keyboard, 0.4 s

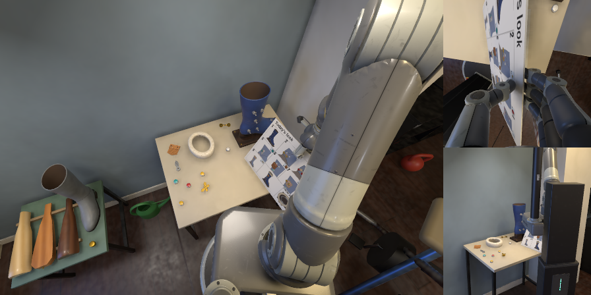R 355 752 424, 0 100 0, 88 0 47, 0, tips 0 -14 175, 30 8 178, 0 9 178, -30 10 178. Base. Head 5 59. Camera 1004, 0 86 52, 100 0 0

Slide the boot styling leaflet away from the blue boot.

> d12 s1 e6
